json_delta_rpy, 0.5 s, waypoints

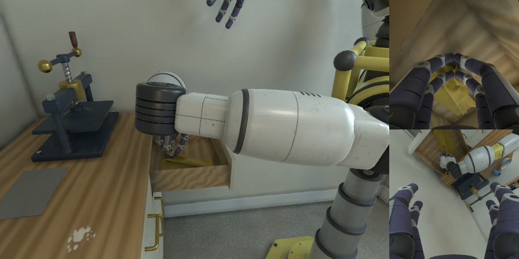R 654 87 1360, 39 42 -82, -20 91 37, 202, tips 29 -117 235, 29 116 235, -29 116 235, -29 -116 235. L 799 250 718, 10 1 -100, -3 -100 -2, 0, tips 30 11 236, 29 -10 236, -29 -11 236, -29 14 235. Camera 82 948 1350, 56 -69 -46, -78 -62 -1

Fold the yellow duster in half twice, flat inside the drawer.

{"right": {"position": {"x": -0.5, "y": -0.4, "z": 0.4}, "rotation": {"roll": 0.0, "pitch": -0.1, "yaw": 0.0}, "index": {"index_x": 0.0, "index_y": -0.1, "index_z": 0.0}, "middle": {"middle_x": 0.0, "middle_y": -0.1, "middle_z": 0.0}}, "left": {"position": {"x": -9.5, "y": 20.2, "z": 45.8}, "rotation": {"roll": 3.3, "pitch": -7.0, "yaw": 11.1}, "thumb": {"thumb_x": 0.0, "thumb_y": -10.0, "thumb_z": -4.4}, "index": {"index_x": 0.0, "index_y": 14.3, "index_z": -5.8}, "middle": {"middle_x": 0.0, "middle_y": 12.9, "middle_z": -5.0}, "ring": {"ring_x": 0.0, "ring_y": -12.7, "ring_z": -5.0}}}
